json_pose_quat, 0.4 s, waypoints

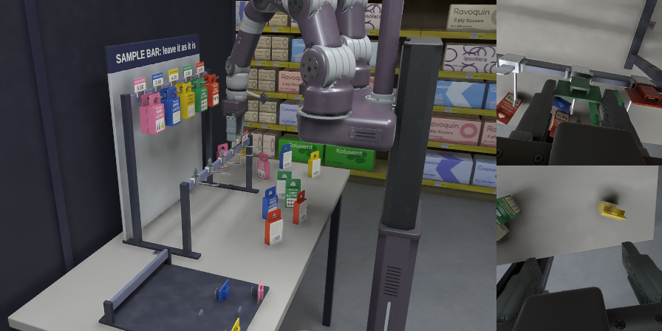R 217 -378 1079, 0 0 -100, -1 -100 0, 94. L 395 -58 1066, 5 -1 -100, -1 -100 1, 53. Base. Camera -136 1253 1480, 32 -88 -35, -94 -35 1
{"right": {"position": [0.217, -0.378, 1.079], "rotation": [0.000, 1.000, -0.004, 0.000], "gripper": 0.094}, "left": {"position": [0.395, -0.058, 1.066], "rotation": [0.005, 1.000, -0.005, 0.025], "gripper": 0.053}, "base": [0.000, 0.000, 0.000]}

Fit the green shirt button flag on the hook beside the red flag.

{"right": {"position": [0.216, -0.378, 1.079], "rotation": [0.000, 1.000, 0.000, 0.000]}, "left": {"position": [0.394, -0.058, 1.046], "rotation": [0.005, 1.000, -0.005, 0.024], "gripper": 0.043}}
